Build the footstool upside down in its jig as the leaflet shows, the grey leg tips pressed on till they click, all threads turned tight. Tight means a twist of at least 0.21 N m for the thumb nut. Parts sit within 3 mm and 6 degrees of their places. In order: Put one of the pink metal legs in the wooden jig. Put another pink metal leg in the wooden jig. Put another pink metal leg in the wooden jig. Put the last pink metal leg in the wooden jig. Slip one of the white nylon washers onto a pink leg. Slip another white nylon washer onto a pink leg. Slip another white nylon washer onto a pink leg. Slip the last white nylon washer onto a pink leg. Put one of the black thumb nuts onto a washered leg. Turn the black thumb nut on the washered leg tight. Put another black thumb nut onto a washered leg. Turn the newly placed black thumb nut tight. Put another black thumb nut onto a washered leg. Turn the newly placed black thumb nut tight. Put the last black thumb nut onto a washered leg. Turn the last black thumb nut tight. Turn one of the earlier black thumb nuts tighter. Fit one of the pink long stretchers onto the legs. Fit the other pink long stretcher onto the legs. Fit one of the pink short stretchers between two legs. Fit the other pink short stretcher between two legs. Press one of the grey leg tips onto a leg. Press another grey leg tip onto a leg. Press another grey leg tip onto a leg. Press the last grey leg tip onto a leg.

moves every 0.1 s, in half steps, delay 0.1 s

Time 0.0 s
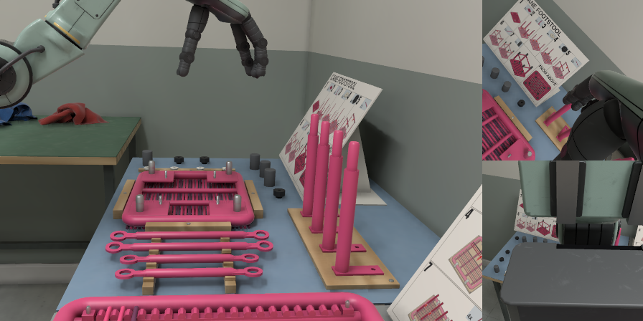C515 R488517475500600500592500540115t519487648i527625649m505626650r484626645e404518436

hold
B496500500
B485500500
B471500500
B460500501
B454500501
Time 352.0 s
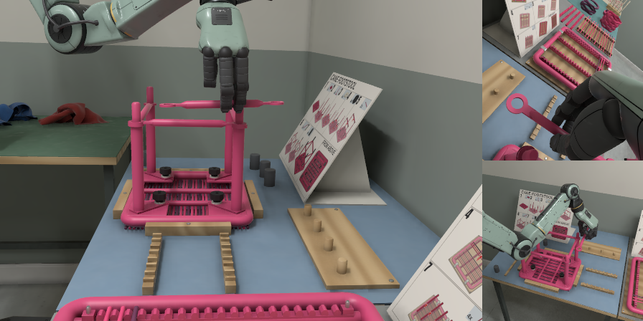C515 R495527461501599516510516402009t520542648i531570650m508571650r487551568e412501506

R514466555
R511482539502500498500
R507494519
R502498506
hold
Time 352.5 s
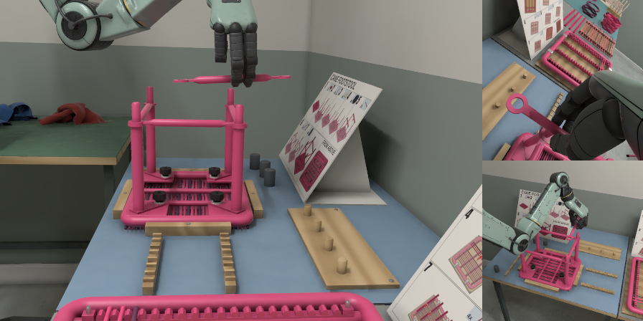C515 R498519474503599517510516402009t520542648i531570650m508571650r487551568e416500511

hold
hold
B493500500
B480500500
B467500500
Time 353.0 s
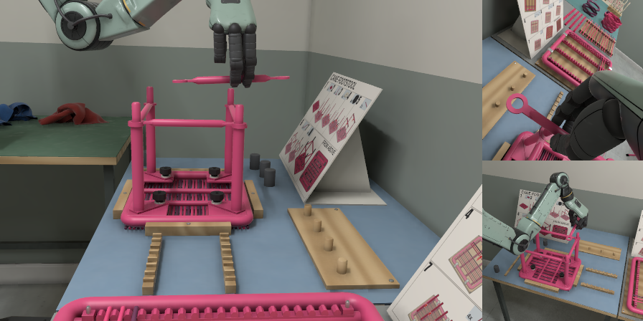C515 R497520474502598517510517402009t520542648i531570650m508571650r487551568e415500511

B458500500
B451500500
B448500500
B450500500
B456500500
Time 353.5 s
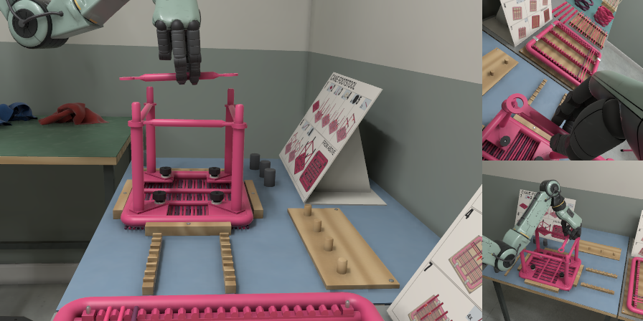C515 R471519474503598517510517402009t520542648i531570650m508571650r487551568e392500511

B465500500
B477500499
hold
hold
hold
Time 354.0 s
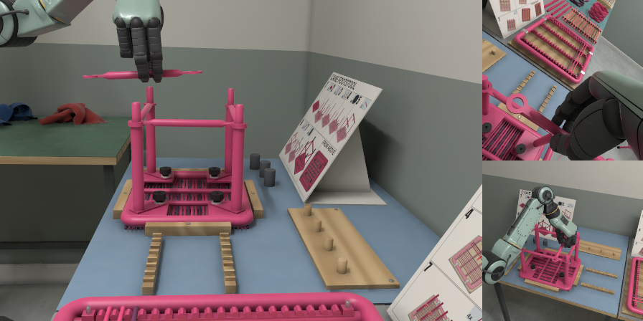C515 R457519473504598517510517402009t520542648i531570650m508571650r487551568e375500510

R504502500500500502500
hold
hold
R498498500
hold
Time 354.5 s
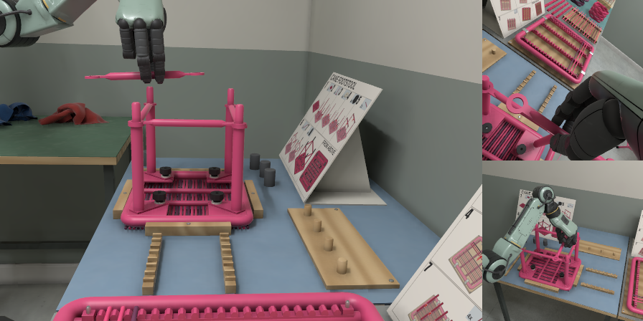C515 R458519473503598517510517402009t520542648i531570650m508571650r487551568e376499510

hold
hold
R501508512500500502500
R508520529500500506500
R517530549499500508500
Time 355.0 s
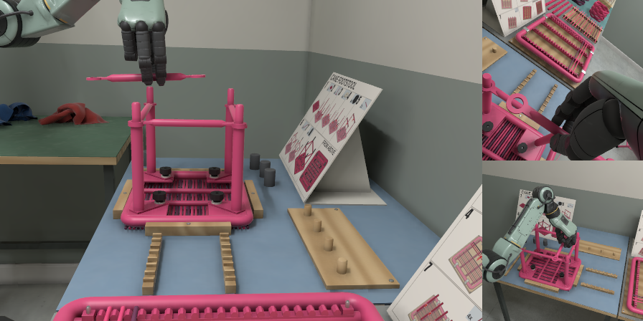C515 R458521475501598517510517402009t520542648i531570650m508571650r487551568e376499511

R526532566501500508500
R531526578501500508500
R531516584
R530506588502498502500
R532498590
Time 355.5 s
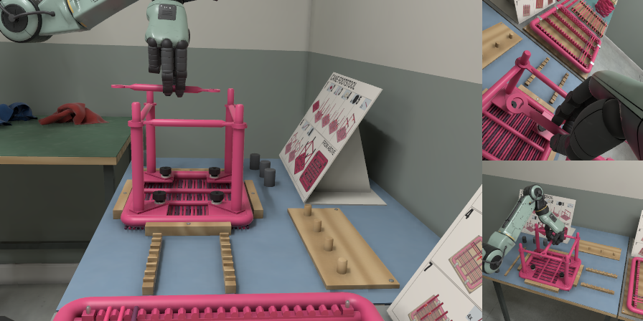C515 R465528495495598518509518402009t520542648i531570650m508571650r487551568e381497519

R530490590504500498500
R526488588504500496500
R521488584504500496500
R513492577502500496500
R504496558502500496500
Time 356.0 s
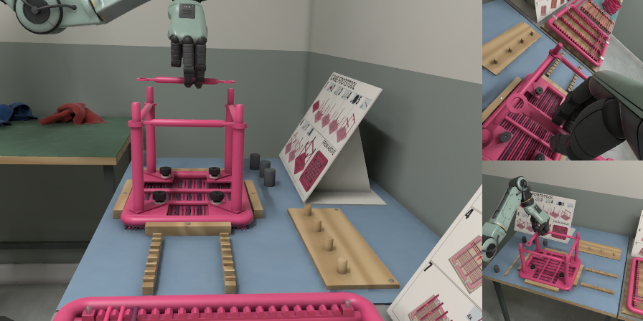C515 R472525519497598520509520403009t520542648i531570650m508571650r487551568e386492529

R498504538502500496500
R497504518
R500502504502500500500
hold
R500498498
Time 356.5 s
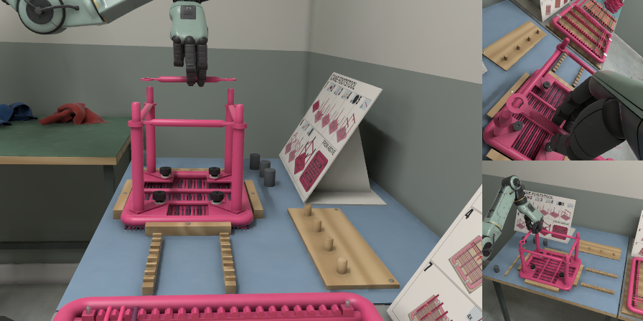C515 R472526526499598521510521403009t520542648i531570650m508571650r487551568e386492533

R500500502
R499508510
R501514518498500502500
R503516518
R503514514
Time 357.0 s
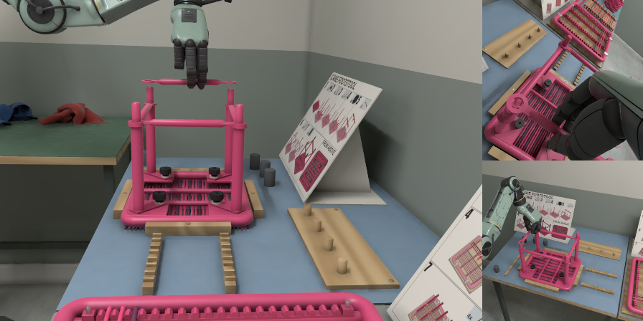C515 R472528529498598521509521403009t520542648i531570650m508571650r487551568e386492534

R502514506
R500516502
R500516500
R500516500
R500522500
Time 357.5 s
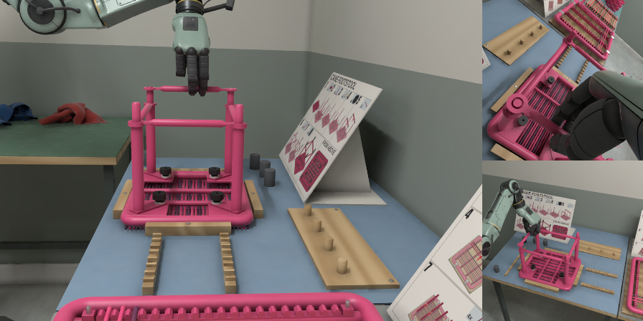C515 R473532530498598520509521403009t520542648i531570650m508571650r487551568e385493535

R500530500
R500532500
R498528500i498493498r500501499
R498516500
hold
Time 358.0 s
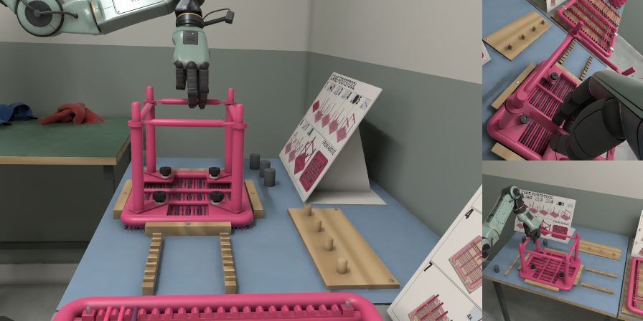C515 R473540530498598521509521403009t520542648i530570650m508571650r487551567e384494535

R500500500
hold
Rt501509497i500495498m500496498
Rt500503499i500498499m500499499
Rt500499500i500501500m500501500
hold
Rt500499500i500501500m500501500
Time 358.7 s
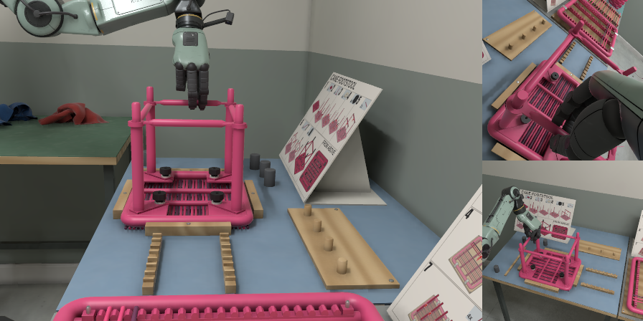C515 R473540530498598520509521403011t519541648i530571650m508571650r487552567e384494535

Ri500501500m500501500
Rt500497500i500503500m500503500
Rt500494500i500506500m500505500r500498504
Rt500495500i500505500r500497507
Rm500503500r500497509
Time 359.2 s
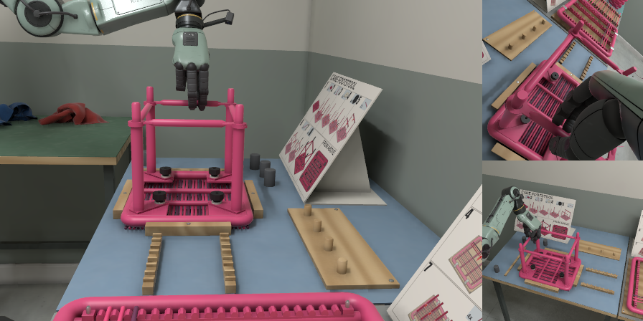C515 R473540530498598520509521403017t519538649i530575650m508575650r487551568e384494535

Rr500498507
Rr500500506
hold
Rr500500502
Rr500500501
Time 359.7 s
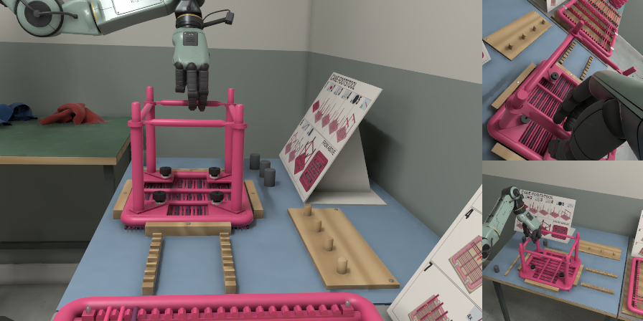C515 R473540530498598520509521403023t519535648i530578650m508578650r487549579e384494535

hold
hold
R500480500t500496500i500503500m500504500
R498460502498498502500t500493500i500507500m500507500
R491454513496490500500t500492500i500507500m500508500
R480464531496482500500m500505500
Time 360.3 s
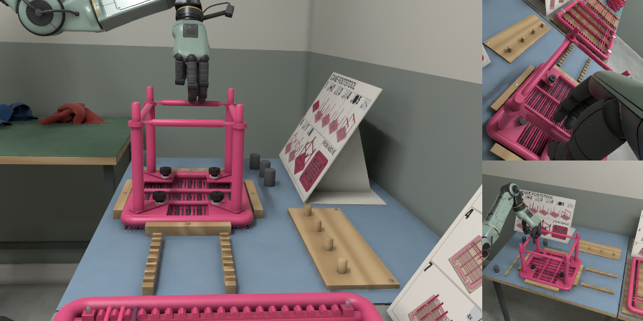C515 R472534531497598519511520403033t519530649i530582650m508582650r487549580e384493535

R463484552494476500500
R448504567492470497500
R435524570490466497500
R431536568490466497500
R432548560492466497500
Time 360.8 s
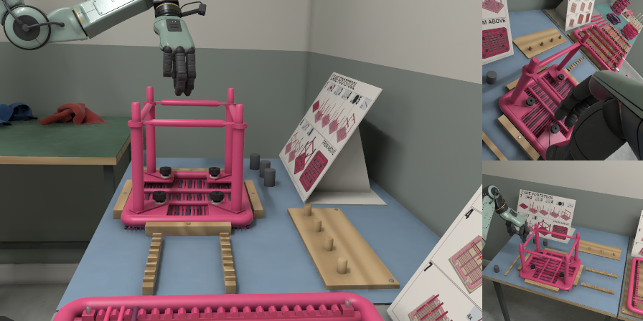C515 R459534546495599511537512408040t519526648i530585650m508586650r487549580e372502541

R432558554494464498500
R437566548494466498500
R443572546496468496500
R447580547498470496500
R451584543496472496500
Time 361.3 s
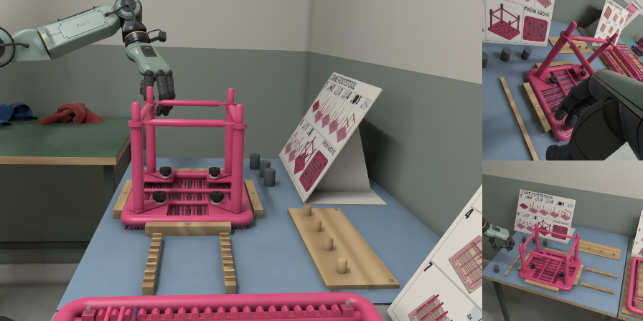C515 R442552559497600503565505424040t519526648i530585650m508586650r487549580e349513540

R459582537496474496500
R466578532498476496500
R476562523500480498500
R487544511500486498500
R496522504
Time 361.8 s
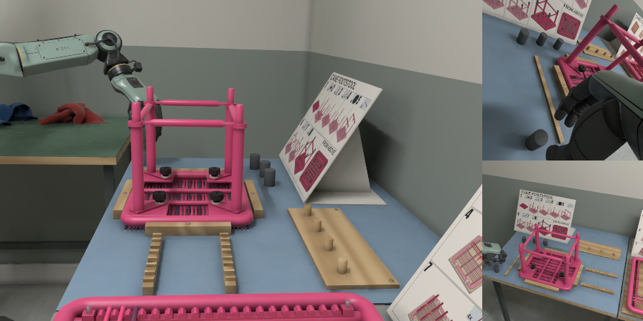C515 R433571568499600500580500440040t519526648i530585650m508586650r487549580e335517536

R500506500
hold
hold
R506512506
R511526513
R509532511
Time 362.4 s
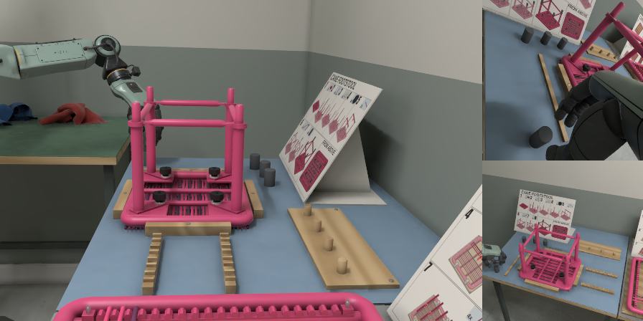C515 R433574568500600500581500441040t519526648i530585650m508586650r487549580e334517536

R506530506
R502530502
R500526500
R500516498
hold
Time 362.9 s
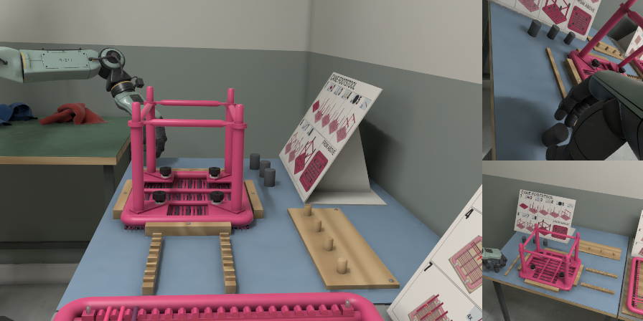C515 R434583570500600500581500441040t519526648i530585650m508586650r487549580e336517537

hold
Rt500502500i500498500m500498500
Rt500505500i500494500m500495500
Rm500495500
Rt500505500i500494500m500495500
Rt500504500i500494500m500495500
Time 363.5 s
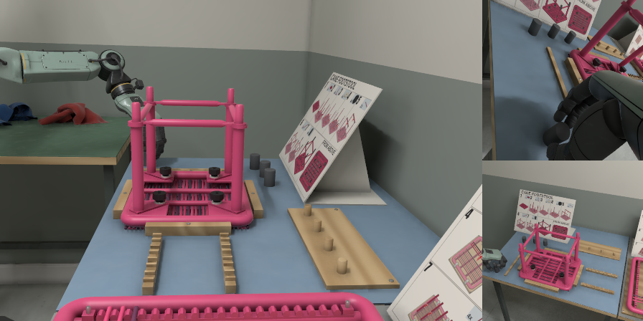C515 R434583570500600500581500441032t519530648i530580650m508582650r487549580e336517537

Rt500504500i500494500m500495500
Rt500504500i500494500m500495500
Rt500504500i500494500m500495500
Rt500499500i500499499m500495500
Rt501507498i500495498m500497498
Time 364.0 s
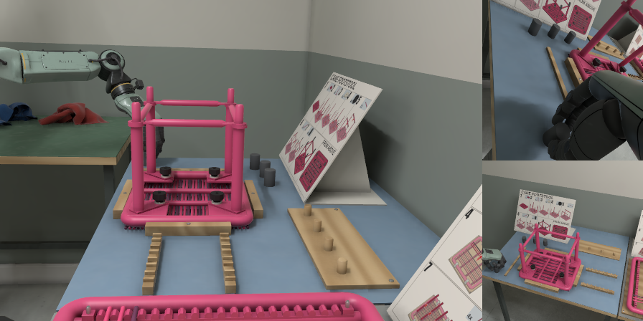C515 R434583570500600500581500441021t519534649i531574651m508575650r487549580e336517537

Rt503522493i498489496m500491496r500500497
Rt504536487i497483494m499487493r500500496
Rt503528491i498486496m499489495
Ri498486495m499488495r500500497
Rr500500497
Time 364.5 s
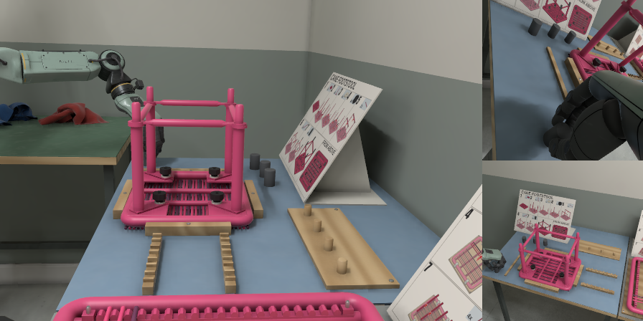C515 R434583570500600500581500441017t519537648i531572650m508574650r487549576e336517537

Rr500500497
Rr500501497
R500496500r500501497
R500480498
R500460496r500501497
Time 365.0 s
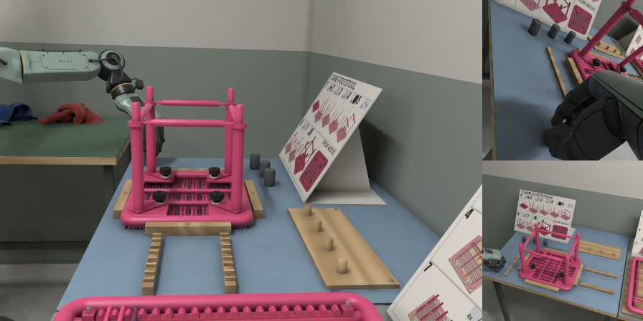C515 R434583570500600500581500441017t518536648i531571650m508574650r487549572e336517537

R503436486
R506418476t505528490i497486495m500487494r500501498
R508410468t505532488i497484494m499485493r500501498
R511406461500500500500t506535486i496482493m499483492
R513406457t506537485i496481493
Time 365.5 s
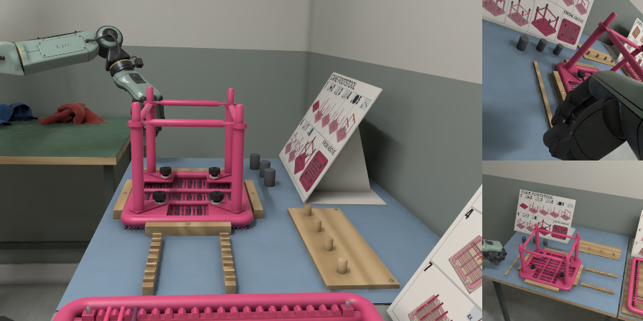C515 R436565565500600500581500441017t519536648i531571650m508574650r487551568e335517535

R513408453
R511410451i497480492
R511412449
R512416445
R512418439
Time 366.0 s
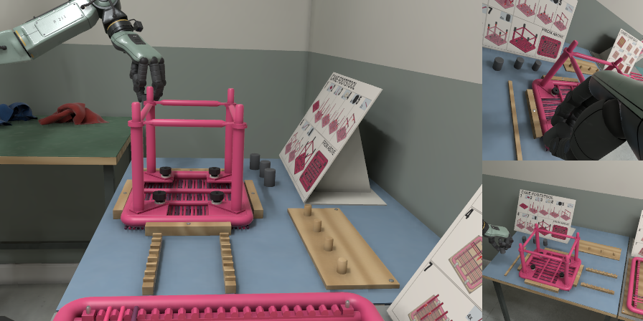C515 R439540552500600501581500441016t519537648i532571650m507574650r487551567e339516534

R510422435
R510424433
R510434433
R512448437
R509476448
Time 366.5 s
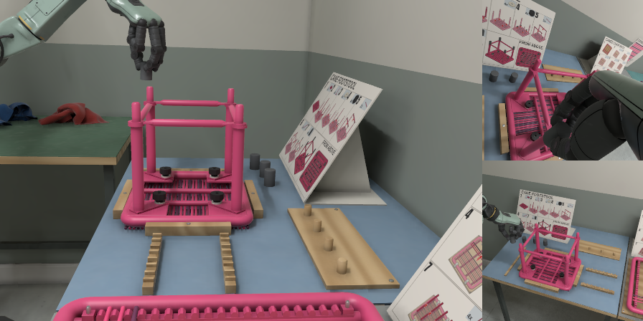C515 R442519534500600501581500441015t517538648i533571650m507573649r487551567e349514532

R506498464t508535485
R501506482
R500502496t508529489i495483493m500486493r500501500
Rt507524492i495485494m500488495
hold
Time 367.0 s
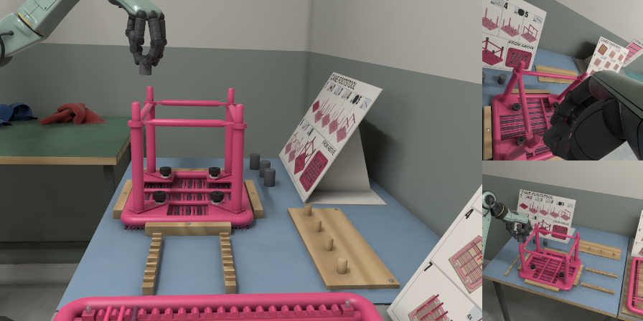C515 R443516526500600501581500441015t518538648i533571650m507573649r487551567e351513530

R500502500
R502512504498500498500
R505524510498500494500
R505528512498500494500
R503524510498500496500
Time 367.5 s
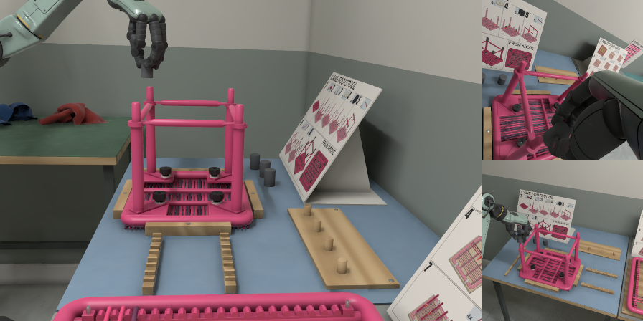C515 R444519527502600500581498441016t520537648i531572650m508573649r487552567e349514530

R502520506498500496500
R502516502
R500514500
R500516500
R500518500
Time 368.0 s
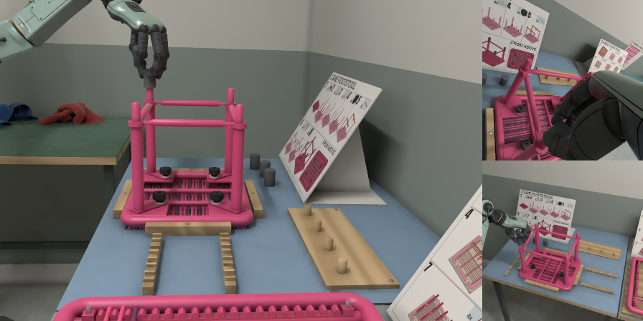C515 R445524529505600498581495441016t520537648i531572650m508573649r487552567e345515530

R500520500
R500522500
R500524500t505527490i497483493
R500526500t505531488i496481492m500487494
R500530502t505534486i496479491m500485493
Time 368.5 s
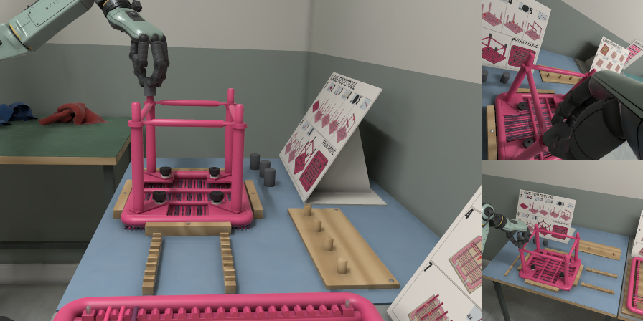C515 R445529528505600498581495441016t520537648i531572650m507573649r487552567e342516529

R500534502t506536485i496479491
R500536500m499484492
R500528500i495479491
Rt505535485i495482493
hold
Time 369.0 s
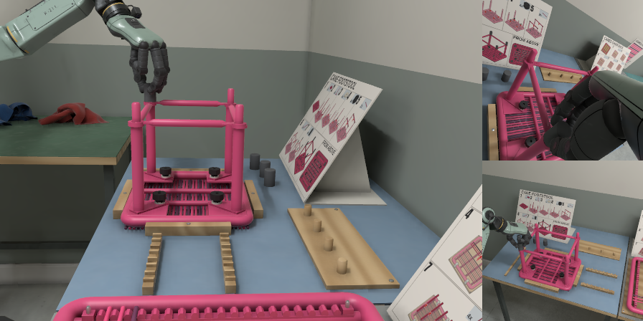C515 R445532529506600498581494441015t518538648i532571650m507573649r487552567e340517529

hold
R500514500
R500506500
R500500498
R500496498
R500494500
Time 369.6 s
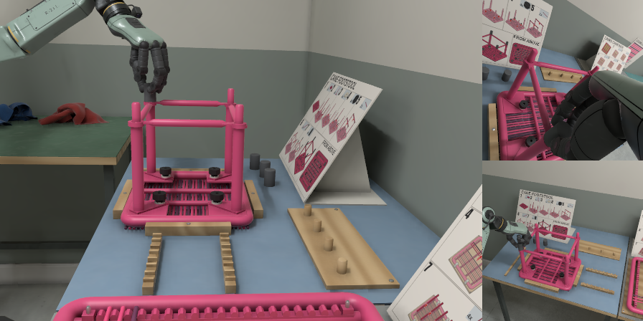C515 R445532529505600498581495441015t517538647i531572650m507573649r487552567e340517529

Rt506532487i496482493m501484493
Rt506533487i496481493
Rt506535485i496480492m500483492
R500496500t504527490i497485494m499487494
Rt501509497i499495498m500495498
Rt500499500i500501500m501500500
Rm501501500
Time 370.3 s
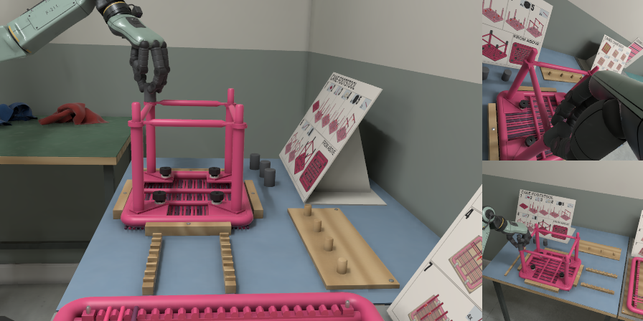C515 R445532529505600498581495441016t517538648i532572650m507574649r487552567e341517529

Rt500499500i499501500m500501500
Ri499501500m500501500
Rt500498500i499503500m500503500
Rt501494500i500508499m500507499r500498503
Rt502491500i499511499m500510499r500497507
Rt502494501i500507500m500507500r500497508
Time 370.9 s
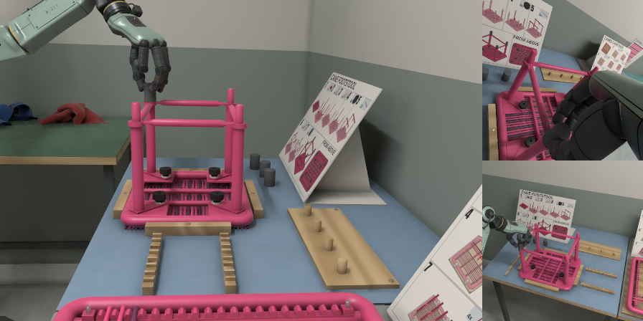C515 R445531529505600498581495441025t517533648i531577650m508579650r487552568e341516529

Rt501498501m500502501r500498508
Rr500499506
Ri500499500
hold
hold
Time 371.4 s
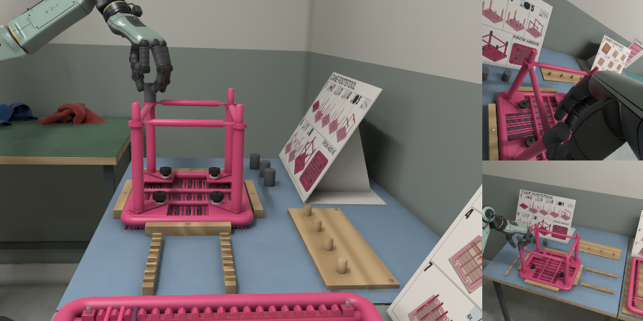C515 R445531529505600498581495441037t519528649i531584650m508584650r487548579e341516529

R500482500t500499500i500501500m500502500
R500466502
R509470515
R518488531500500502500i500501500
R531516548500500504500
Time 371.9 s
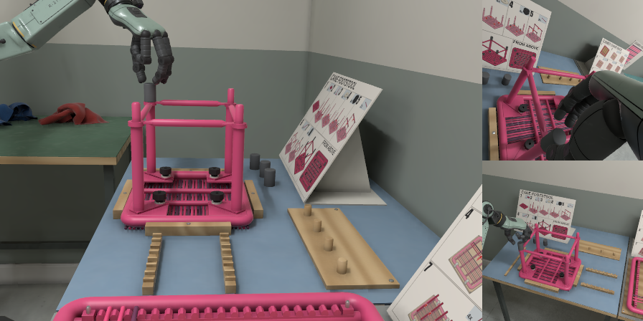C515 R446526531505600498581495441039t519527649i531585650m508586650r487548579e344516530

R538540561502500504500
R540556565
R538562563502500500500
R534564558502500500500
R529560550502500500500
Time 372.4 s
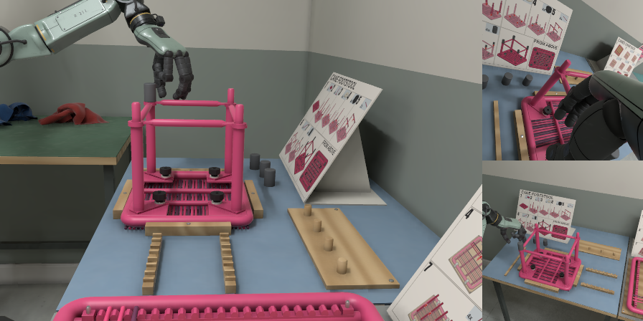C515 R456539547502600499581498441039t519527649i531586650m508586650r487548579e351513536

R522546535502500500500
R515532523
R507516510
hold
hold
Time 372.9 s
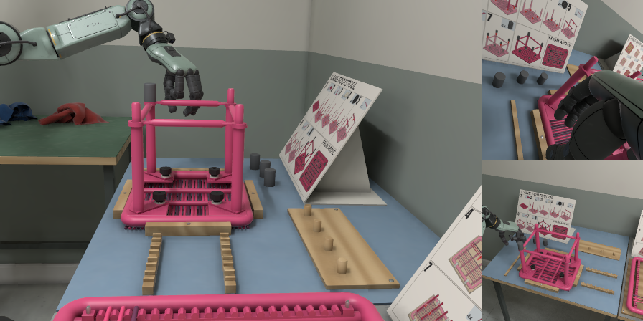C515 R460548555501600499581499441039t519527649i531586650m508586650r487548579e355511539

hold
hold
B507500500
B520500500
R504502500 B533500500
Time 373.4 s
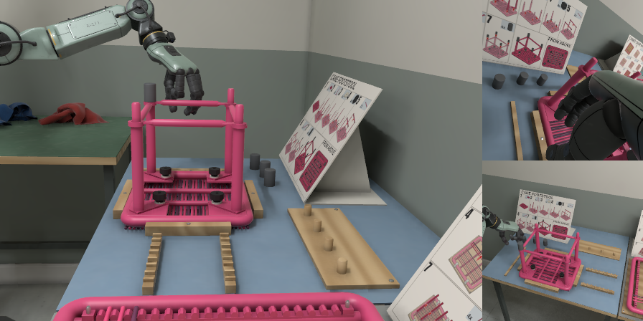C515 R461548555502600500581499441039t519527649i531586650m508586650r487548579e355511539

B542500500
B549500500
B552500500
B550500500
B544500500
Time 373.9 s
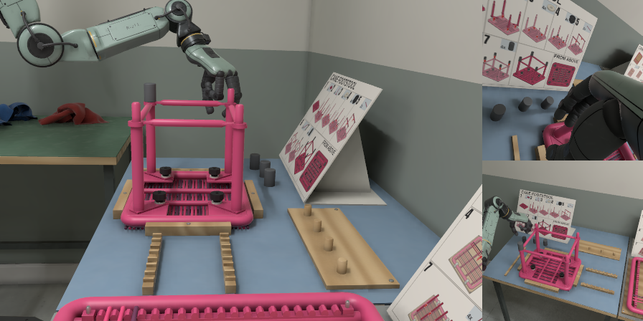C515 R488549555501600500581499441039t519527649i531586650m508586650r487548579e379511539

B535500500
B523500500
hold
hold
hold
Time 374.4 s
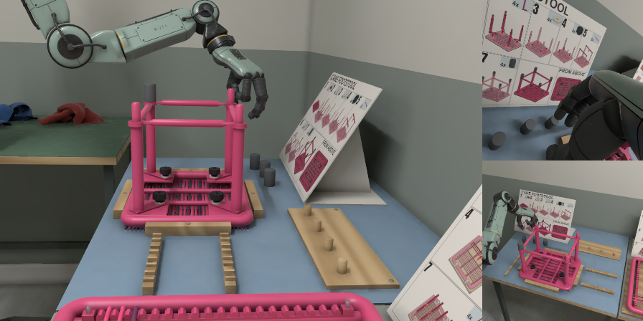C515 R501549555501600500581499441039t519527649i531586650m508586650r487548579e395511539

hold
hold
hold
hold
hold
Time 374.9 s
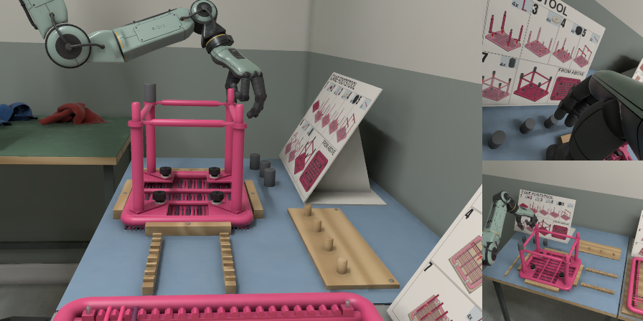C515 R501549555501600500581499441039t519527649i531586650m508586650r487548579e394511539

R503514510
R513534523
R520554533
R523568540
R523574542500498500500
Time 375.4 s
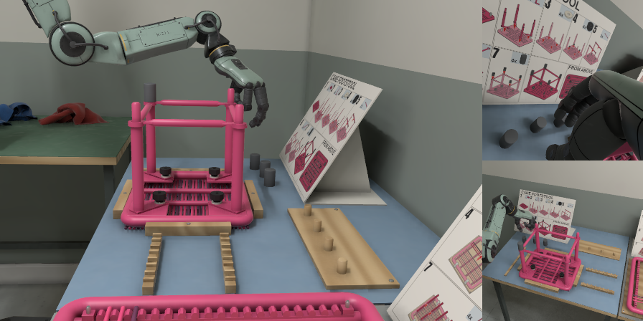C515 R503557560501600500581499441039t519527649i531586650m508586650r487548579e396510541

R521572539
R518556531502500500500
R513540519
R505520508
hold
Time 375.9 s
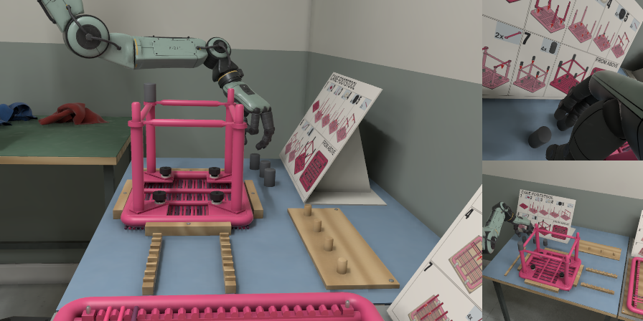C515 R508573569499600500581500441039t519527649i531586650m508586650r487548579e403506546

hold
hold
R506514504
R511528509
R509534509
